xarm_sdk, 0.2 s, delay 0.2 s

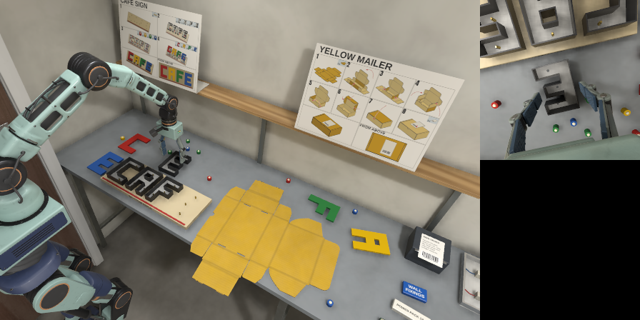R 614 -61 839, -1 0 -100, -6 100 0, 91. Base. Camera -151 -836 1760, 66 36 -66, 52 -85 5
arm.set_servo_cartesian([614.4, -60.8, 838.9, 179.9, -0.5, -176.5])
arm.set_gripper_position(562)
base.move(0.0, 0.0, 0.0)

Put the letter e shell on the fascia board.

arm.set_servo_cartesian([614.4, -62.2, 819.2, 179.9, -0.4, -176.5])
base.move(0.0, 0.2, 0.0)
